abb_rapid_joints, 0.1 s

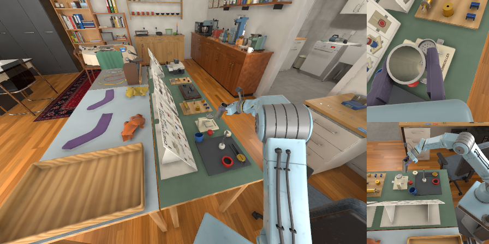R joints -31 42 -24 83 75 74 46, 669 333 1005, 25 88 -40, 96 -28 -1, 40. Torso joints 431. Base. Camera 12 228 1425, 64 39 -67, 52 -86 0
MoveAbsJ [-30.5,42.4,-23.9,82.7,75.2,74.3,45.5], vmax, fine, tool0;
g_MoveTo 40.1;
Set_torso [430.8];
Set_base [0.0,0.0,0.0];

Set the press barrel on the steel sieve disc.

MoveAbsJ [-31.9,44.5,-23.8,79.2,76.5,72.4,48.3], vmax, fine, tool0;
g_MoveTo 30.4;
Set_base [-0.1,0.1,0.0];
